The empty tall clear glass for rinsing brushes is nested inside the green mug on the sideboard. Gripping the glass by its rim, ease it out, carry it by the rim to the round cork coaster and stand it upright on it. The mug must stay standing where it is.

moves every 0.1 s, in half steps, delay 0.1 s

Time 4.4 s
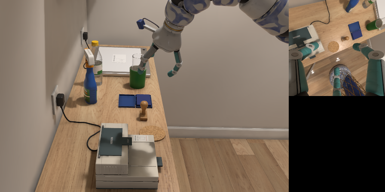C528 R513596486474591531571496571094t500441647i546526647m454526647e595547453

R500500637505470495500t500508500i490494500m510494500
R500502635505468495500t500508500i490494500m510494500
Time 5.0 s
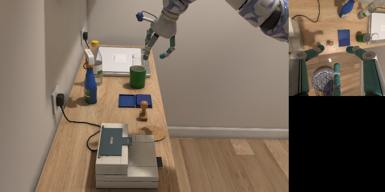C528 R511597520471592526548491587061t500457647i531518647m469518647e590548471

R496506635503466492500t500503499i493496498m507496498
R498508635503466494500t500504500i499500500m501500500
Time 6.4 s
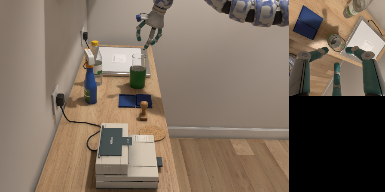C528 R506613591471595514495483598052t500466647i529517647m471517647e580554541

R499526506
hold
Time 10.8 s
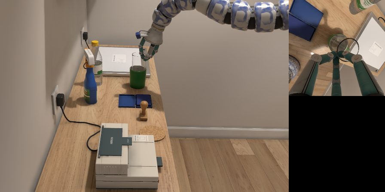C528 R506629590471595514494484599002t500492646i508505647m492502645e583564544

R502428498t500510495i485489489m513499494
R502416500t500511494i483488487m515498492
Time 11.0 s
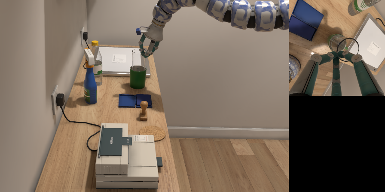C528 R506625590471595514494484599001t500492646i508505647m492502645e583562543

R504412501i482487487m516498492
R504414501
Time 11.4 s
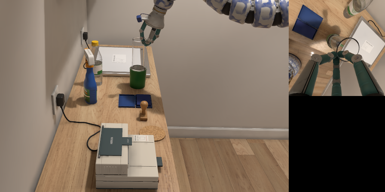C528 R506611590470595514494484598001t500492645i509505647m493502645e581555541

R502462498e497470506
Ri482486486m516499492e501482506
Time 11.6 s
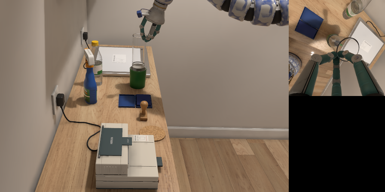C528 R506607590471595514494484598001t500492645i509505647m493502645e580552541

R502488500
hold
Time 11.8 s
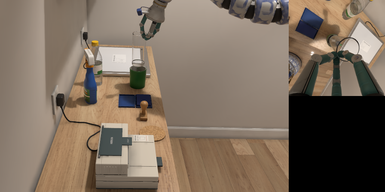C528 R506605590471595514493484598001t500492645i509505647m493503645e580550541

R504496501m515492489
hold
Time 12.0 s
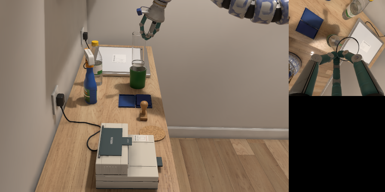C528 R506605590471595514493484598001t500492645i509505647m494502645e580550541

hold
hold
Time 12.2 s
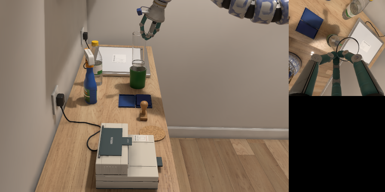C528 R506605590471595514493484598001t500492646i509505647m493501645e580550541

R505494493
R507490483
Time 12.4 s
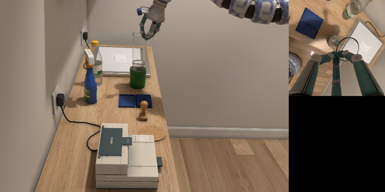C528 R506605590471595514493484598000t500492646i509505647m493501645e580550541

R509484465502496502500
R512480447502494502500
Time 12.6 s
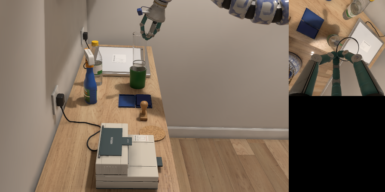C528 R507605589471595514493484598001t500492646i509505647m493501645e580550540

R514478433500492500500t501511494i481488486m515494491
R515480425500492500500
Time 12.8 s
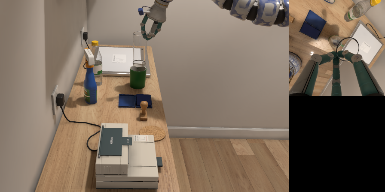C528 R508603584470594513491483598000t500492646i509505647m494501645e580549535

R516482420500490500500
R520486404502486500500
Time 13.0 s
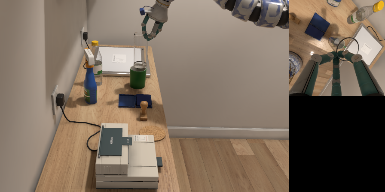C528 R509602578470594512489484598001t500492646i509505647m493501645e580549529

R525488386502484500500
R528494371500480498500
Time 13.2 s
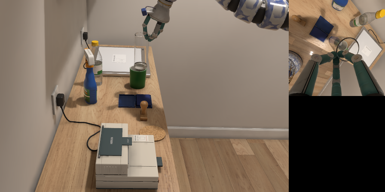C528 R510601570469594512485483597001t500492646i509505647m493501645e581548521

R528496367500478498500
R526496364500476498500
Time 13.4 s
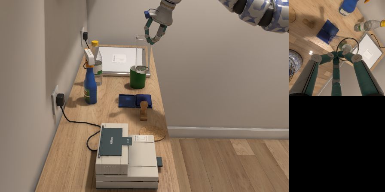C528 R512600559468594510480483596001t500492646i509505647m493501645e583547511

R528498365502476498500
R528498365500476498500
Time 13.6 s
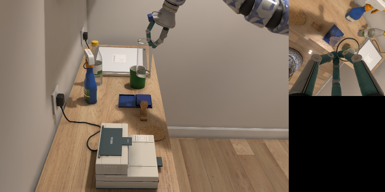C528 R514600548468594508473483595000t500492646i509505647m493501645e585546501

R528498365500476498500
R528496365500478500500
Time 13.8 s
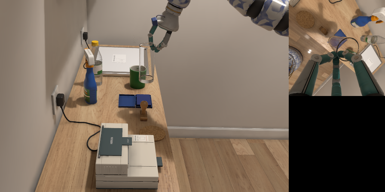C528 R516601536468595506466483592001t500492646i509505647m493501645e588546492

R528496367502478500500
R528502367502478500500
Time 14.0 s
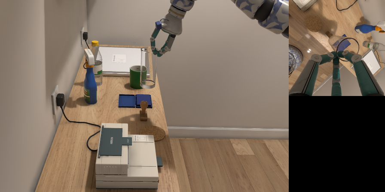C528 R518601525468595504460483590001t500492646i509505647m493501645e591545483

R526512368502478498500
R526536379500482500500
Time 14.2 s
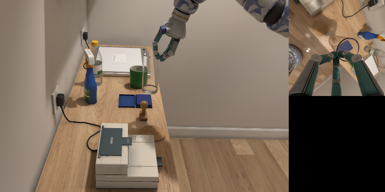C528 R520601514468595502454482587000t500492646i509505647m493501645e595546475

R524560392500484500500e539586457
R518586418500486500500t501510494i480488485m515494490e535606481
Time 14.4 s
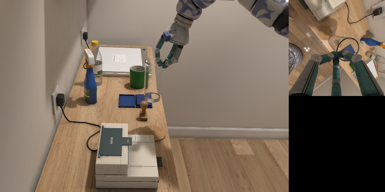C528 R522604503468595501450482585000t500492646i509505647m493501645e599547469

R513604443500488500500e534620505
R509610465e528600516
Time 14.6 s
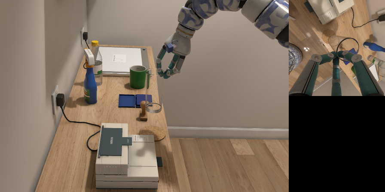C528 R523612497468595500447482583001t500492646i508505647m493501645e602555466

R508600485
R505578495
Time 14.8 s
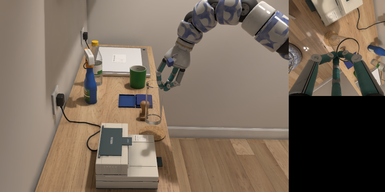C528 R524622494469595500445482581001t500492646i508505646m493501645e605564467

R504558501
R504540501
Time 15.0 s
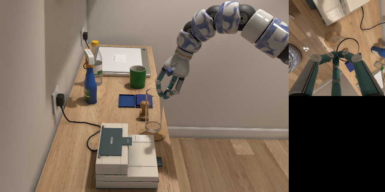C528 R524628494469595499445482581001t500492646i508505646m493501645e606569468

R504524501
R502510500
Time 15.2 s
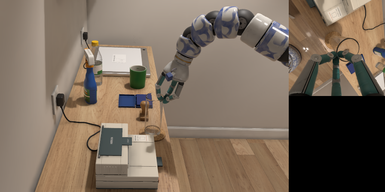C528 R524632494469595499444483581001t500492646i508505646m493501645e607571469

hold
Rt500512494i481489486
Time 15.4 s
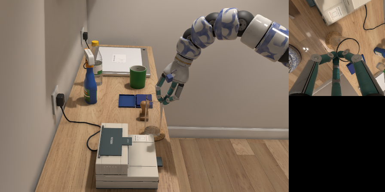C528 R524633494469595499445483581000t500492646i508505646m493501644e607572469

Rt500512493
hold
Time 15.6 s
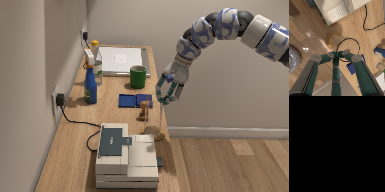C528 R524633494468595499445483581000t500492645i508505646m493500644e607572469

hold
R502502502t500506497i490494494m508497496
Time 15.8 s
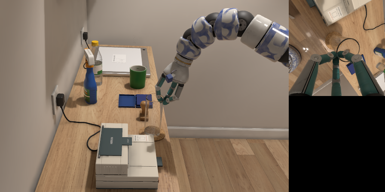C528 R524633494468595499445483581000t500492645i508505646m493501644e607572469

Rt500500501i500499500m501500500
Rt500498500i502501500m498501500
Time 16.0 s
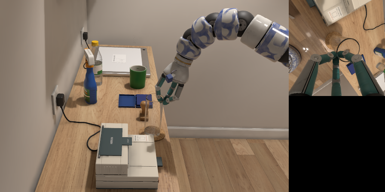C528 R524633494468595499445483581001t500492645i508505646m493501645e607572469

Rt500496500i503502500m496502500
R502498502t500489499i508505499m491506500
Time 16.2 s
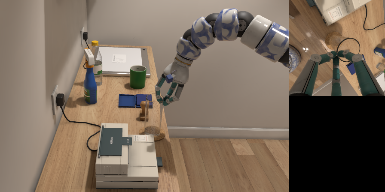C528 R524633494468595499445483581004t500490646i510506647m492502645e607572469

R502490500t500475500i521513499m481513501
R502482500t500475500i520512500m480514502
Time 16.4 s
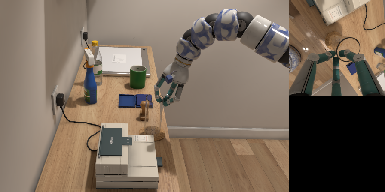C528 R524633494468595499445482581014t500484646i514508646m488504645e607572469

R502472498t500484501i515508501
R506456499m491506501
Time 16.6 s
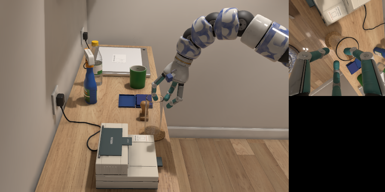C528 R524632494468595499445482581047t500466646i528516646m475513646e607572469

R510438500i502501500m496503500
R524418502
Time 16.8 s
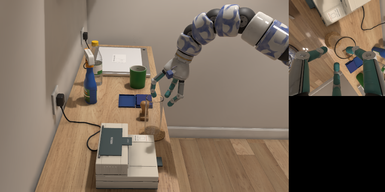C528 R524628494468595499445482581055t500464647i531518647m470516647e607570468

R536408499
R552410502
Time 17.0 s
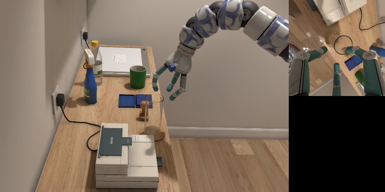C528 R525621494468595499445482581056t500464647i531518646m469517646e607567467

R561424499e522450463
R554444502e521456467
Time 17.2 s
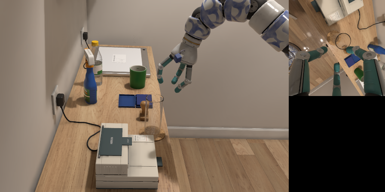C528 R530614494468595499445482581056t500464647i531518646m469518646e608563464

R542464500
R528480502
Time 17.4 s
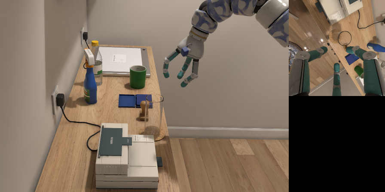C528 R534610494467595499445482581056t500464647i531518646m469518646e611559461

hold
hold
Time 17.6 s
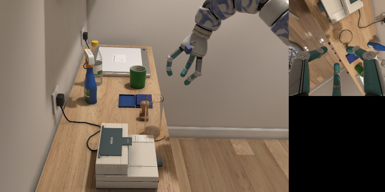C528 R536608494468595499445482581056t500464647i531518646m469518646e612558460

hold
hold
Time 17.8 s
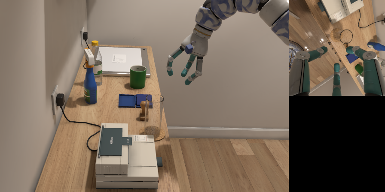C528 R536608494468595499445482581056t500464647i531518646m469518646e612558459

hold
hold
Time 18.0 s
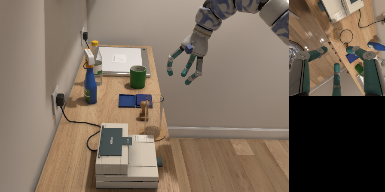C528 R536608494468595499445482581056t500464647i531518646m469518646e612557459

hold
hold
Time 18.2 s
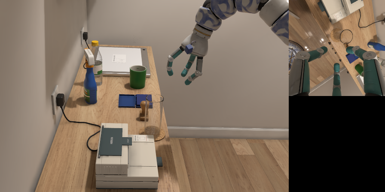C528 R536608494468595499445482581056t500464647i531518646m469518646e612557459

hold
hold
